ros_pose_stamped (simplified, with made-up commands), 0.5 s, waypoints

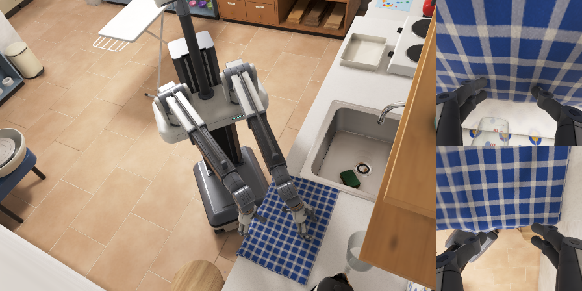R 712 -30 980, 0 -1 -100, 71 -71 1, 70, tips 0 -44 145, 12 43 147, -12 43 147. L 794 208 930, 34 27 -90, -71 70 -6, 70, tips 0 44 146, 12 -43 147, -12 -43 146. Camera 1329 -107 2336, -62 4 -78, 28 94 -17
right_pose: {position: {x: 0.7121, y: -0.0304, z: 0.9800}, orientation: {x: 0.924, y: 0.382, z: 0.000, w: 0.004}}
right_gripper: {position: 0.0700}
right_thumb: {thumb_x: 0.0000, thumb_y: -0.0442, thumb_z: 0.1451}
right_index: {index_x: 0.0115, index_y: 0.0427, index_z: 0.1465}
right_middle: {middle_x: -0.0115, middle_y: 0.0430, middle_z: 0.1465}
left_pose: {position: {x: 0.7942, y: 0.2081, z: 0.9297}, orientation: {x: -0.380, y: 0.897, z: 0.058, w: 0.216}}
left_gripper: {position: 0.0698}
left_thumb: {thumb_x: 0.0000, thumb_y: 0.0440, thumb_z: 0.1458}
left_index: {index_x: 0.0115, index_y: -0.0428, index_z: 0.1468}
left_middle: {middle_x: -0.0115, middle_y: -0.0429, middle_z: 0.1463}

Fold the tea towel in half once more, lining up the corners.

right_pose: {position: {x: 0.7122, y: -0.0303, z: 0.9800}, orientation: {x: 0.924, y: 0.382, z: 0.000, w: 0.004}}
right_gripper: {position: 0.0705}
right_thumb: {thumb_x: 0.0000, thumb_y: -0.0443, thumb_z: 0.1450}
right_index: {index_x: 0.0115, index_y: 0.0428, index_z: 0.1465}
right_middle: {middle_x: -0.0115, middle_y: 0.0431, middle_z: 0.1464}
left_pose: {position: {x: 0.8100, y: 0.2235, z: 0.9278}, orientation: {x: -0.381, y: 0.897, z: 0.056, w: 0.216}}
left_gripper: {position: 0.0693}
left_thumb: {thumb_x: 0.0000, thumb_y: 0.0442, thumb_z: 0.1451}
left_index: {index_x: 0.0115, index_y: -0.0427, index_z: 0.1470}
left_middle: {middle_x: -0.0115, middle_y: -0.0430, middle_z: 0.1462}
